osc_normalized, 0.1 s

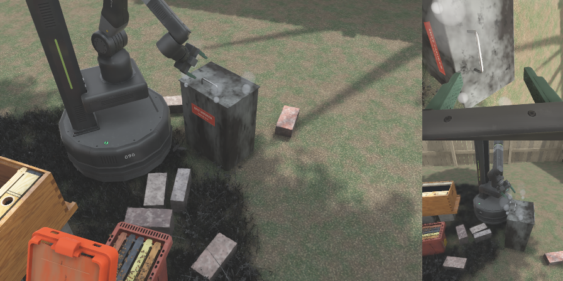R 375 -260 575, 62 26 -74, 69 27 67, 87. Camera -117 -1586 1471, 27 67 -69, 92 -40 -2

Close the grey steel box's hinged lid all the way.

[-0.004, 0.000, 0.004, 0.000, 0.000, 0.000, -0.99]
